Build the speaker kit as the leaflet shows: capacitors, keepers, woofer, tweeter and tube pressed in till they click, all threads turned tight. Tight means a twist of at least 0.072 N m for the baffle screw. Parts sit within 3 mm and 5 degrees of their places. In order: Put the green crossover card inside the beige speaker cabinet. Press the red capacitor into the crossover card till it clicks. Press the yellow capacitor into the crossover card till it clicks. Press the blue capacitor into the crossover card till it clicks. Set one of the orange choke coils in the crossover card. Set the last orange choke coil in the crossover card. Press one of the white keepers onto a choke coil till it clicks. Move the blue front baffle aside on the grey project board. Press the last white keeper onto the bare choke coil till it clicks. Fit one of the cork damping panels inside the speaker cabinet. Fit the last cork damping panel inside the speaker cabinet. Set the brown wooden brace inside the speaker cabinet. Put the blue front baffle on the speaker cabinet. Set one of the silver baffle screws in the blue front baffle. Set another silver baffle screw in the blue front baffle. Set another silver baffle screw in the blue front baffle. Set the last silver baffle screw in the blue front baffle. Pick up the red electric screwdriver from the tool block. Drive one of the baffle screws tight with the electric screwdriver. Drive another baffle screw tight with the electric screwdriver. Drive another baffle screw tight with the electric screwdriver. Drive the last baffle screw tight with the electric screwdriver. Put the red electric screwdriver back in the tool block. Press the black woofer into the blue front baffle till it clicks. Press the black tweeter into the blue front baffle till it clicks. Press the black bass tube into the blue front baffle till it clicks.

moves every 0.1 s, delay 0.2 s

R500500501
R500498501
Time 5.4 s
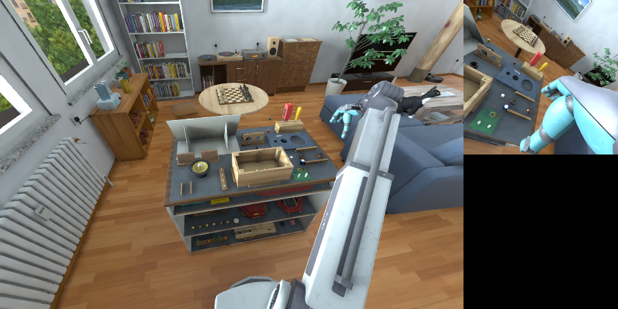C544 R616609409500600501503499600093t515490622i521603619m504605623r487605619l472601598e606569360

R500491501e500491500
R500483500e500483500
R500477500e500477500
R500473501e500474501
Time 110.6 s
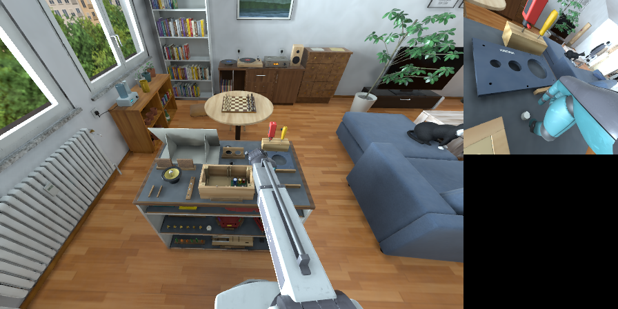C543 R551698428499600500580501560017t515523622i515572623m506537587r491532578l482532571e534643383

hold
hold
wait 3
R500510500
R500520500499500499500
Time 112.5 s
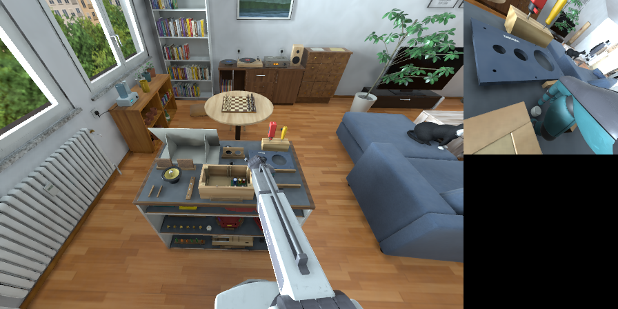C543 R552710428500600500580500560017t515523622i515572623m506537587r491532578l482532571e534654384

Rt499504500i500494499
R501500501t499504500
Rt500504500i500501500
Rt500505500i500501500
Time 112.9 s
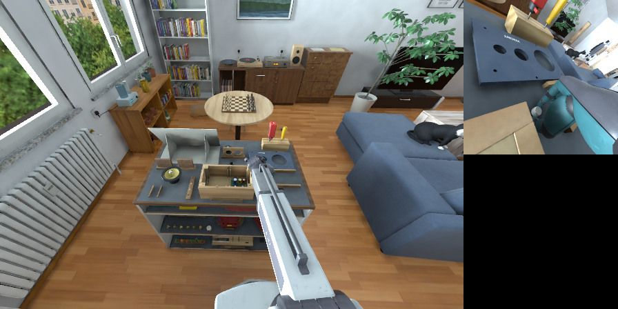C543 R551710428500600500580500560008t515528622i515564622m506537587r491532578l482532571e534654384

Rt500505500
Rt500505500i500501501
Rt501501499i500504500
Rt501505498i501497500m500499498r500499498l501500499
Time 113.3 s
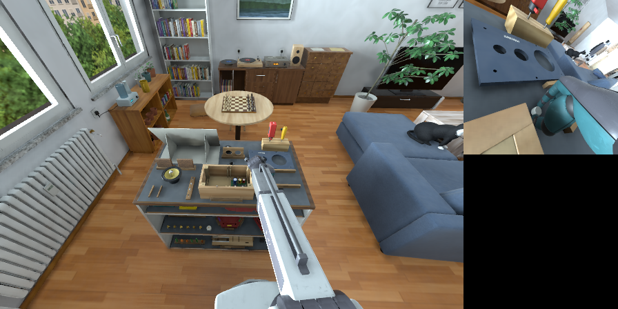C543 R552710428500600500580500560003t515533622i516565622m506537587r491532578l482532571e534654385

Rt501510496i501491498m500498496r500499496l501499496
Rt501514495i501486497m500498496l502499496
Rm500498496r500499496l502499496
Ri502489498m500498496r500499496l502499496
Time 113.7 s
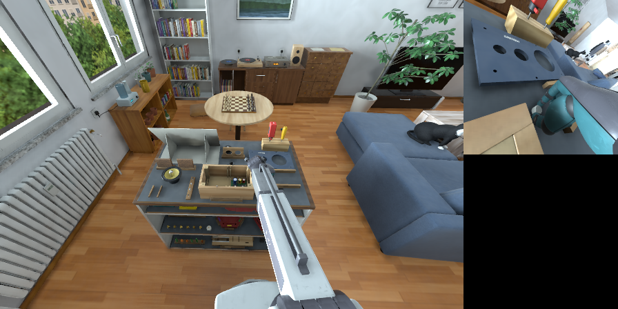C543 R552710428500600500580500560000t515536621i516565623m506536585r492531577l482532569e534654385

Rm500499496r500499496l501499496
Ri502488497m500499496r500499496l501499496
R501498500t501511496m500499496r500499496l501500496
R500485500m500499496r500499496
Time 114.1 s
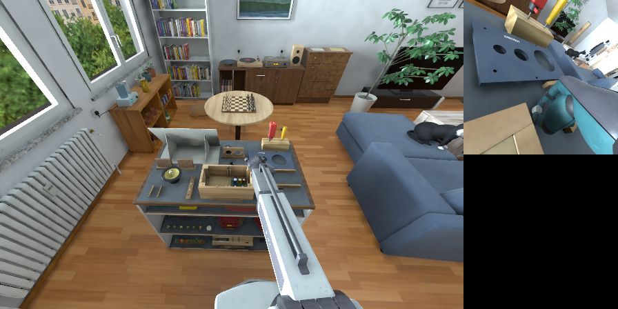C543 R552710428500600500580500560000t515537621i516566623m506533580r492530572l484531563e534654385

R500469500t502511496m501499496r500499496l500500498
R496457498m501499496r500499496l500500498
R491452495
R482454491m500500497r500500497l500501499
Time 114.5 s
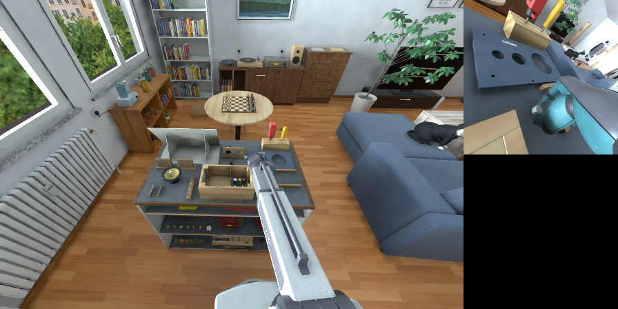C543 R551703428500600500580500560000t515537621i516565622m507532575r492529568l484530559e534648384

R473460486
R464470482500500500500
R458480479m500500498r500501498
R454489477500500501500
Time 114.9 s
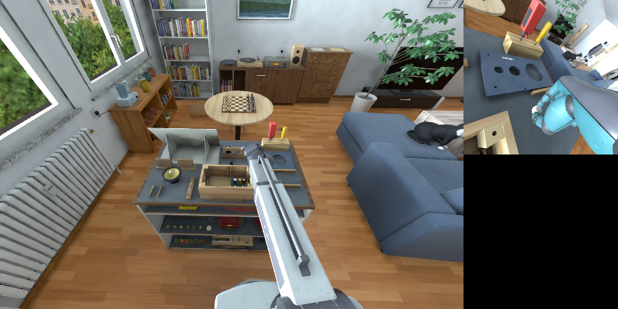C543 R546686425500600500580500560000t516537621i516565622m507532572r492528566l483531557e528632380

R452496476
R452500476500500501500
R453503477
R460513480
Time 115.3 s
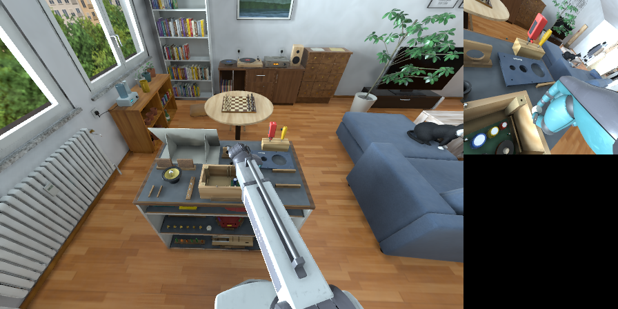C543 R525678414500600501580500560000t516537621i516565622m507532570r492529565l483531556e513627370

R469523484
R481531491
R492533497
R498530500
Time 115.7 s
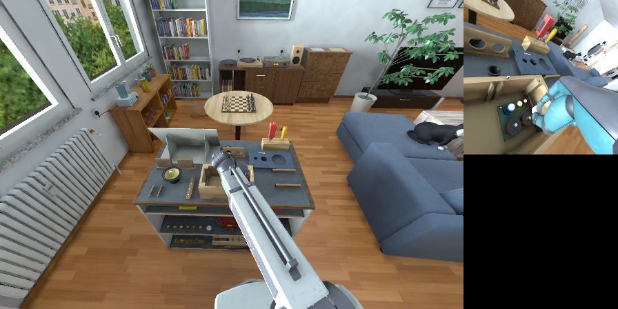C543 R508683405500600501580500560000t516537621i516565622m507532569r492529565l483531556e499631362

R500524500
R501513500
R501504500
hold
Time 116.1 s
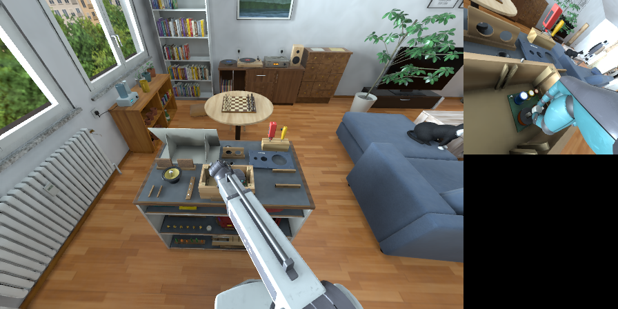C543 R505696404500600500580500560000t516537621i516565622m507532569r492529565l483531556e497641362

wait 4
R501501501
R500503501
R499505501
R499505500
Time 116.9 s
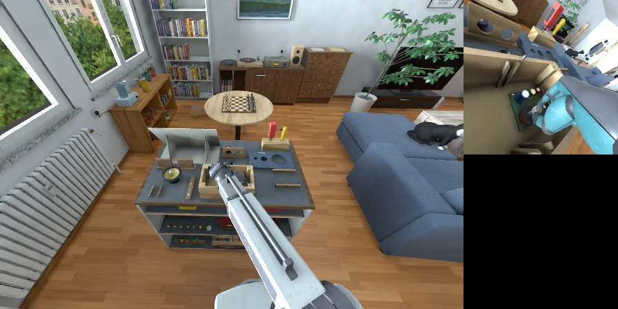C543 R505697404499600500580500560000t516537621i516565622m507532569r492529565l483531556e497642362

R499505500
R500506501
R501506501
R501505501
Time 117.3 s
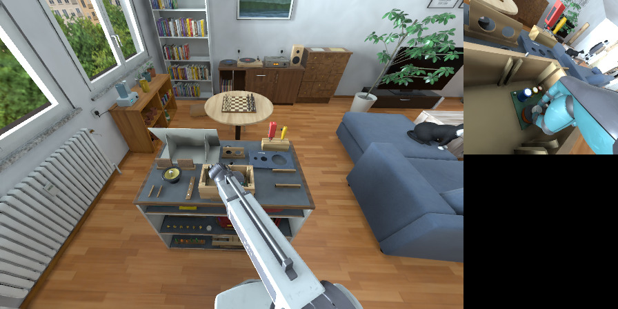C543 R504699403499600500580500560000t516537621i516565622m507532569r492529565l483531556e496644362

R501505501
R501506501
R501504500
hold
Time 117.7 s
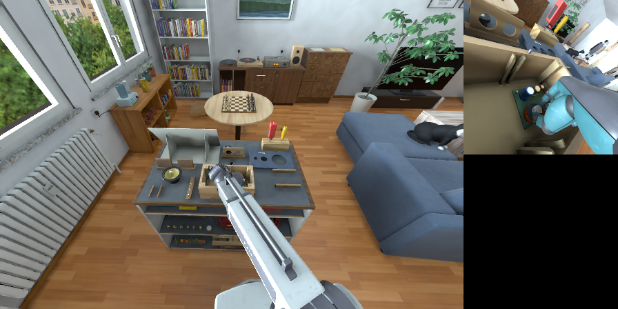C543 R504702404499600500580500560000t516537621i516565622m507532569r492529565l483531556e496646362

hold
R501500501t501510496i501491498
R501498501t500504499i500496500
Rt500499500i501500500r500500501
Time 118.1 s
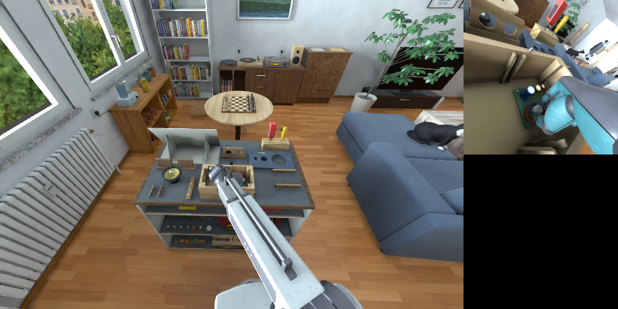C543 R504702404499600501580500560000t516537621i516565622m507532569r492529565l483531556e496647362

R501498500i501500500r500500499
Ri500500499r500500499
R501499501t500499500i499501500r500500499
R501499501t500498500i499502500
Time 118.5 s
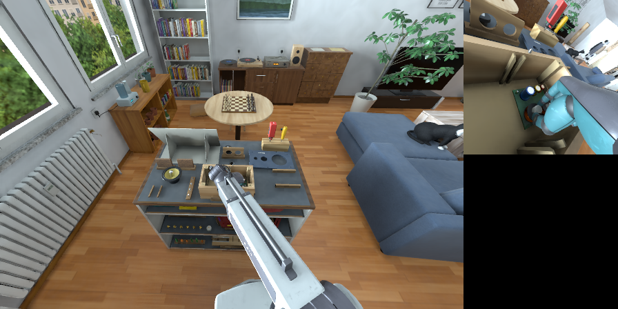C543 R504701404499600500580500560000t515535622i516566623m507532569r492529565l483531557e496646362

Rt500496500i500504500
Rt500495500i500504500m500500503r500500503l500500502
Rt500492500i500504500m500499507r499501507l500500506
Rt500493500m499502510r499501505l500499507
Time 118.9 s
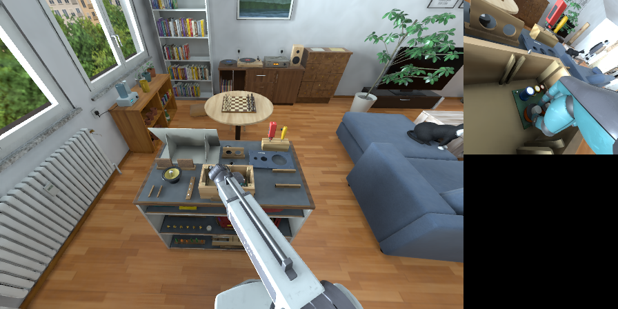C543 R504701404499600500580500560002t515533621i515569623m507532569r493529565l483531557e496646362

R501499501m499502507l499501506
R502492501t500497500m499501504r500501503l500500504
R503486501i500499500m500503505r500501503
R508489504m500503505r500501503l500501502
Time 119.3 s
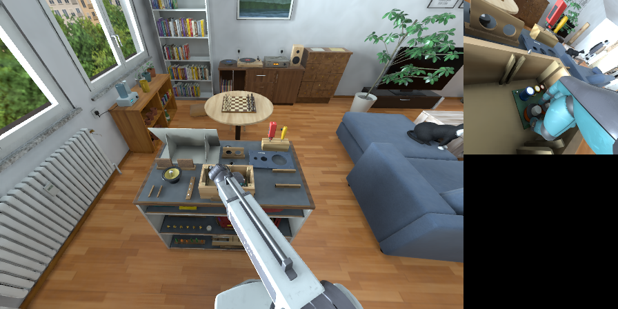C543 R504701404499600500580500560013t515525621i515573623m507533578r492530571l483531563e496646362

R514495508m500503505r499501503l500501503
R516500510
R513502509r500500502l500501502
R508502505m500500502r500500502l500501502
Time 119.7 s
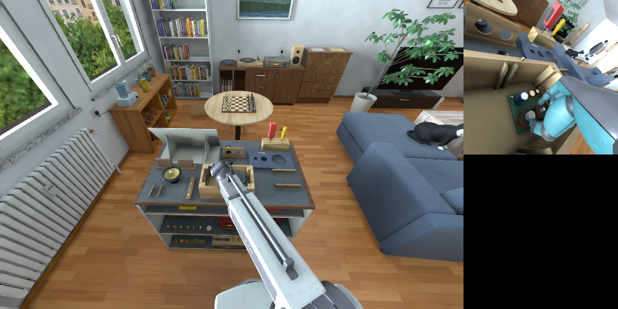C543 R507696405499600500580500560015t515524621i515572623m507536584r492531575l482532566e499642363

Rl500501502
Rl500500503
Rl500500501
Rl500500501
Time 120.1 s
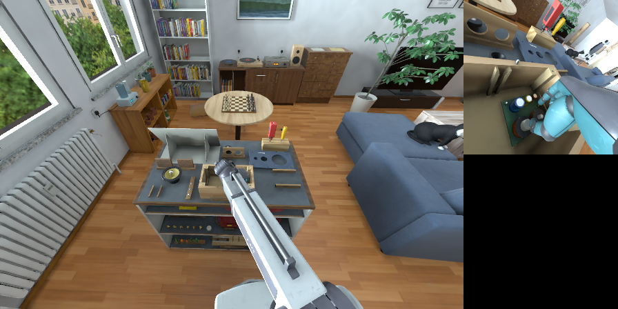C543 R511697407499600500580500560016t515524622i515572623m507536587r491531578l482532569e501643365

R501503501
R501506501
R501506501
R501506500
R501507500
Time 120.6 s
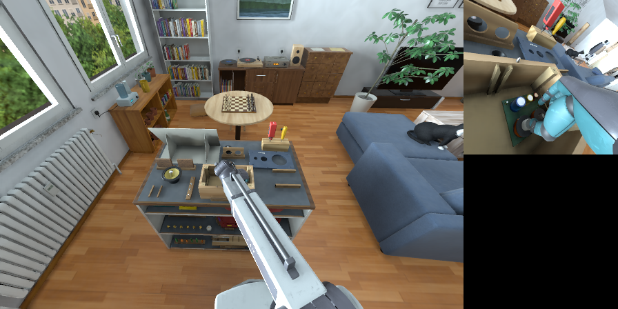C543 R511698408499600500580500560016t515524622i515572623m507536587r491531579l482532570e501644365

R501509501t500499501
Rt499498502
hold
hold
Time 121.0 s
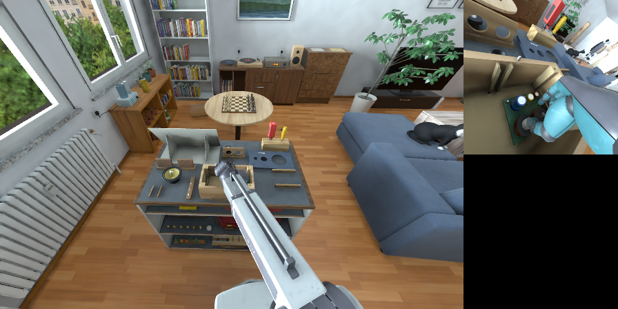C543 R510699408498600500580501560015t516525620i515572623m507536587r491531579l482532570e501644366

R501495501
R502481501t499497503
R502464501t500499501
R501454500t500501499
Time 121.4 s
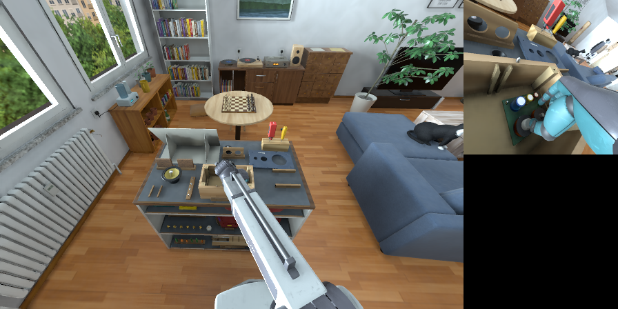C543 R511697408498600500580501560016t515523622i515572623m507536587r491531579l482532570e501643365

R501454500
R501460501
R501476501
hold
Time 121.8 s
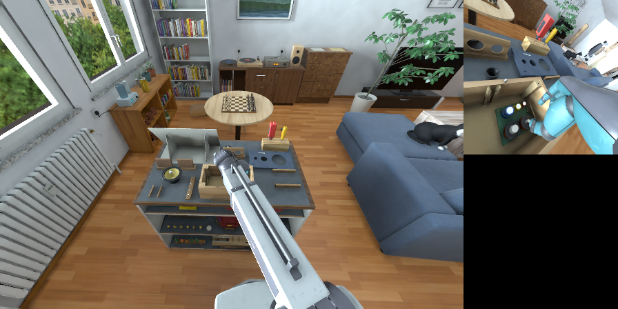C543 R511679407499600500580500560016t515524622i515572623m507536587r491531579l482532570e501629364

hold
hold
B501501500
B508505500
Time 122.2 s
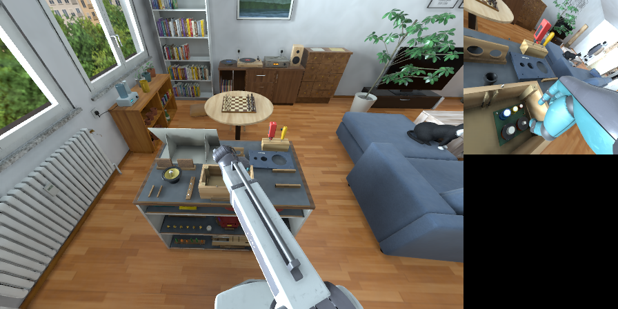C543 R511675407499600500580500560016t515524622i515572623m507536587r491531579l482532570e501624364

R501500501 B520513500
B531520500
R498502504500500500500 B534522500
B528519500
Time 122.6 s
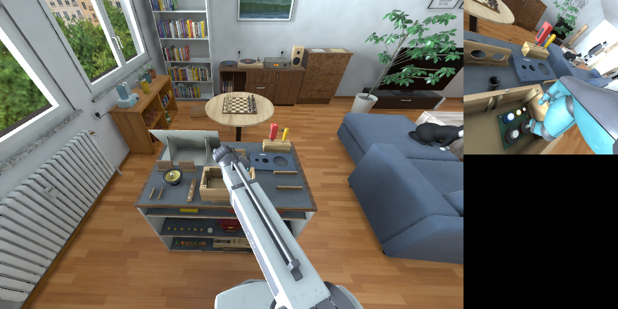C543 R506679407499600501581500558016t515524622i515572623m507536587r491531579l482532570e497629363

B515510500
hold
hold
hold
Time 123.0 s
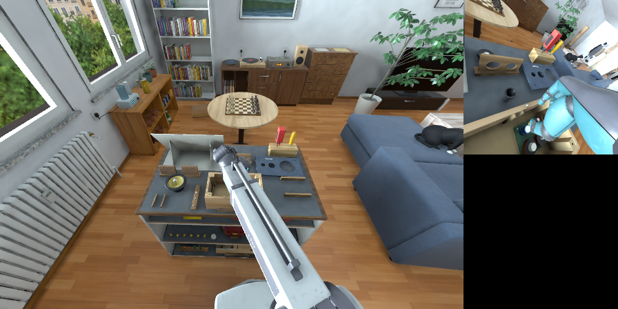C544 R509678405499600500581500559016t515524622i515572623m507536587r491531579l482532570e500627361

hold
hold
hold
R502500500
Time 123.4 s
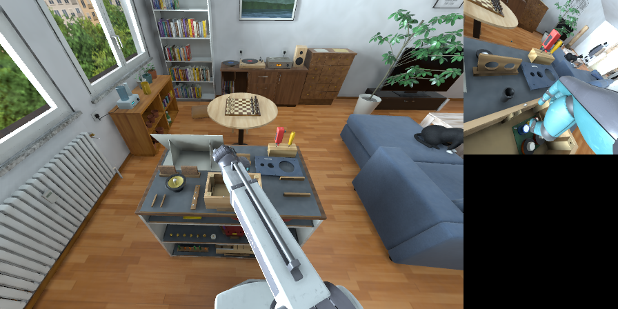C543 R509672402499600501581500558016t515524622i515572623m507536587r491531579l482532570e500622359

hold
hold
R510504513500503500500t500498500i499502500
R520507527500506501500t500494500i499505500
R528510538499508501500t500492500i500507500
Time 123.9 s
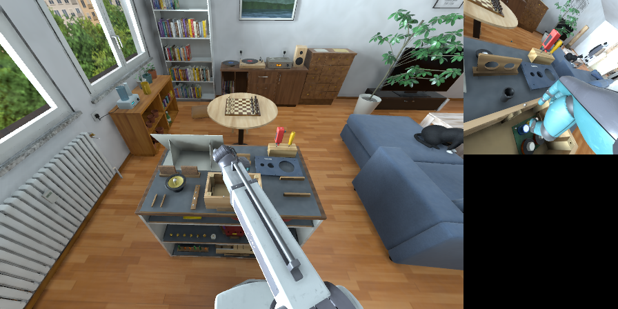C543 R510672402499600501581500558016t515524622i515572623m507536587r491531579l482532570e500622359

R532512542500509501500i500506500
R534513543500510500500
R536513541500510500500
R539514539500511501500
